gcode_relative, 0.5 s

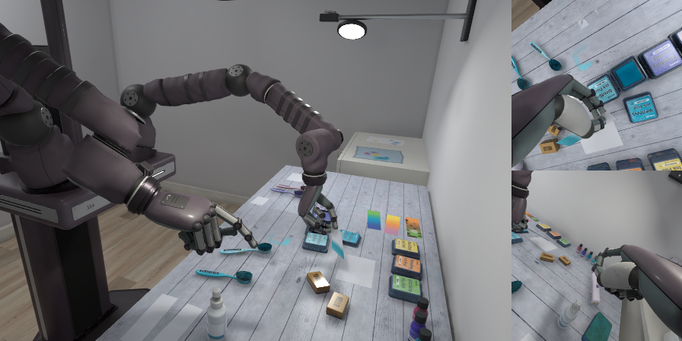R 599 -252 193, 28 21 -94, 92 23 32, 0, tips 35 89 106, 30 118 140, 6 32 67, -9 29 61, -22 31 56. L 746 159 79, 66 15 -74, 72 16 67, 0, tips 15 -35 139, 23 -46 140, 6 -46 140, -9 -37 58, -23 -36 52. Camera 864 -701 541, -36 87 -34, 92 39 2

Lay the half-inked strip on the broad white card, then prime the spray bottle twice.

T2 G91 G1 X36.8 Y-12.7 Z-42.2 A-0.7 B1.8 C0.0 S0.0
T2 M100 (index) 0.1 1.1 -0.4
T2 M100 (middle) 0.2 0.6 0.9
